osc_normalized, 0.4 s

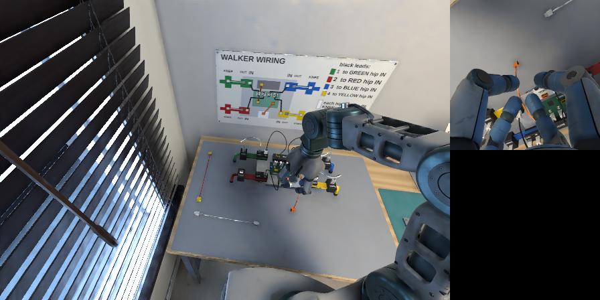R 445 17 203, 0 -1 -100, 95 31 -1, 18, tips 0 -24 157, 30 0 158, 0 14 158, -20 0 158. Base. Camera 17 178 806, 65 13 -75, 19 -98 0

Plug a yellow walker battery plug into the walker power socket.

[-0.164, 0.230, 0.080, -0.002, -0.004, 0.096, 0.77, 0.000, 0.000, 0.000, 0.000, 0.000, 0.000, 0.000, 0.000, 0.000, 0.000, 0.000, 0.000, 0.000, 0.000, 0.000]
